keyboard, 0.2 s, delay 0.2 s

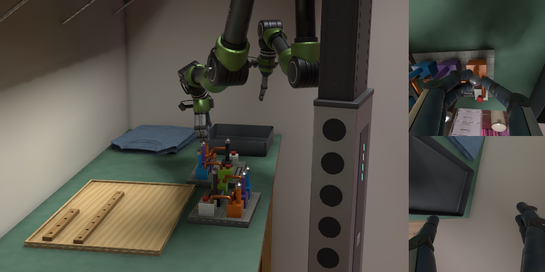R 201 387 2352, -21 67 71, -18 -74 64, 126, tips 0 -75 146, 12 74 147, -12 74 147. L 2 547 2107, 10 99 -14, 32 10 94, 13, tips 0 15 145, 12 -15 146, -12 -14 147. Base. Camera 1481, 0 25 97, 100 0 0

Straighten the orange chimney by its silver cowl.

L> d1 r1 s2 i2 j2 x13 middle 0 2 -1
